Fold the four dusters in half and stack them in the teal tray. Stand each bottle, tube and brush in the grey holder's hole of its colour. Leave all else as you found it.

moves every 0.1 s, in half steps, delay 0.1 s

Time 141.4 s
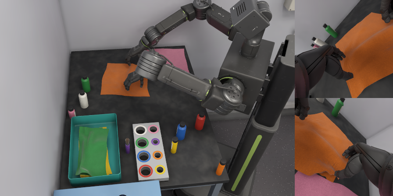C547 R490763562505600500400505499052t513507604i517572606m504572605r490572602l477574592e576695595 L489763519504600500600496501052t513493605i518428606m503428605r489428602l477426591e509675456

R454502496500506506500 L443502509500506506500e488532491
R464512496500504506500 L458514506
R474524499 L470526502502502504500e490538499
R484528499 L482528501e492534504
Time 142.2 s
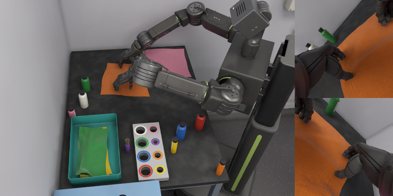C547 R479768562501600500400501504052t513507604i517572606m504572605r490572602l477574592e569700589 L477768521500600500600500497052t513493605i518428606m503428605r489428602l477426591e506684455

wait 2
L500500498
R502502498 L500502498
R502504498 L502504498
R502506498 L502504498
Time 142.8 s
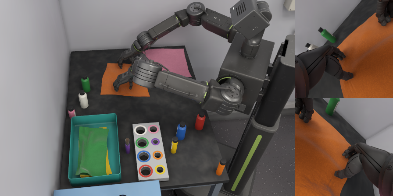C547 R479769562501600500400501504052t513507604i517572606m504572605r490572602l477574592e569700588 L477768521500600500600500497052t513493605i518428606m503428605r489428602l477426591e506684455

R502506500 L502504500
R502506500 L502504500
R502508500 Lt500498500i500501500m500501500r500504500l500504500
Lt500493500i500503500m500502500r500505500l500505500
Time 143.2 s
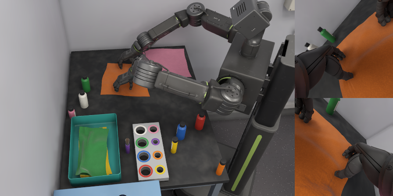C547 R479769562501600500400501504052t513507604i517572606m504572605r490572602l477574592e569701588 L477769521500600500600500497052t513493605i518428606m503428605r489428602l477426591e506685456

Ri501500500 L500502498t500488499i500506500m500504500l500504500
R502506500m500500501 L500504498t500491499r500504500l500503500
Li500504499m500505499r500505500l500505500
L502504500i500504500m500506500r500506500l500506500
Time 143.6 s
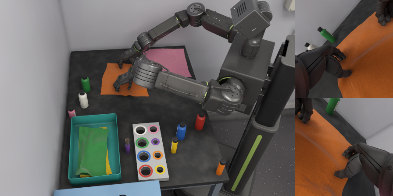C547 R479770562500600500400500504052t513507604i518572605m504571605r490572602l477574592e569701588 L477769521500600500600500497039t513483604i518433606m504430605r489434602l477432591e506685456

Rm499500501 L502504500t500501500i500503500
Lr500503500l500503500
L502506498m500504500r500502500
Rm499501501 Lt500501500
Lr500501500l500501500
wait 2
Rt500505500i500495500m500495500r500495500l500494500 Lt500494499i500504499m500505499
R504504500 L504504500t501481496i500511498m500509499
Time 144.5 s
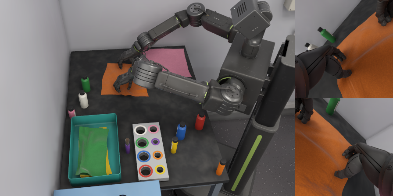C547 R479769562500600500400500504052t513507604i518571605m503571605r490572602l477574592e568701588 L477769521499600501600501497037t513484604i518435605m503433605r489441602l477439591e506685456

Rt500505500r500495500l500495500 Lt503469489i499518496m500513497
R504506500t500505500i500495500m500495500r500495500l500495500 Lt503468486i499518495m500514497r500502500l500502500
Rr500495500l500495500 L504504498t503479489i500514495m500513497r500505500l500505500
Rt500504500r500495500l500495500 Lt502487494i500512496m500509499r500506500l500506500
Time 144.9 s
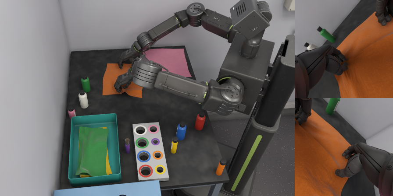C547 R479769562500600500400500504046t513511605i518570605m504570605r490566602l477566592e569701588 L477770521500600500600500497001t515460597i517448603m503444603r489441602l477439591e506686456

Rt500504500i500495500m499500500r500494500l500495500 Lt502487494i500514496m500506500r500506500l500506500
Rt500504500r500494500l500495500 L502502500t502486493i499516495m500505499r500505500l500505500
Rt500505500i500495500r500494500l500495500 L500504500t502484492i499517495m500506499r500505500l500505500
Ri500500499r500494500l500495500 Lt502483491i499518494r500504500l500504500
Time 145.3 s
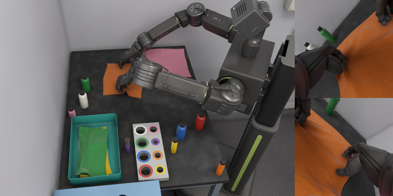C547 R479769562500600500400500504044t513513605i518569606m503570605r490559602l477559592e568701588 L477770521500600501600500497000t515458598i518448604m503452603r489448602l477447591e506685456

Rt500505500r500494500l500495500 Lt502482490i499519493m501506498r500504500l500503500
R502506500t500506500i500501500r500494500l500495500 Lt502481489i499520492m501507498r500504500l500503500
R500506500500500500500m501500500r500494500l500495500 Lt503480488l500503500
Rt500507499r500494500l500495500 L500506496
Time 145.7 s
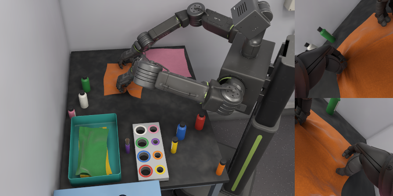C547 R480769562501600500400501504042t513515605i518569605m503572605r490551603l477553592e568701588 L477769522500600501600500497000t514458599i515448605m503453603r489453602l477451592e506686456

R500506500t500505499r500494500l500495500 Lt503479487i501521491m501507496r500502500l500502500
Rt501516497i500493500m500496500r500518499l500517500 L500506498m501508496
Rt502529491i500485498m500492499 L500504498
R500504500t504537483i499478496m500488498r500515499l501514499
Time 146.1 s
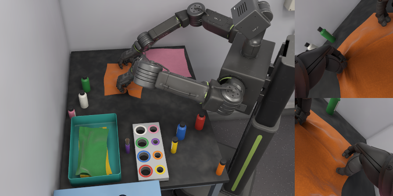C547 R480769562501600500400501504038t513519604i518569605m503572605r489549603l476552592e568701588 L477769521500600501600500497000t514458599i516448605m504453604r489455602l477454592e506685456

Rt503527486i499478495m500489498r500503500l501502499
R504504500t502514493i500483496m500491499r500496500l500496500
R504504500t501508497i500485496m500493499r500494500l500494500 Li500522491
R502506500t501509497m500493499r500494500l500495500
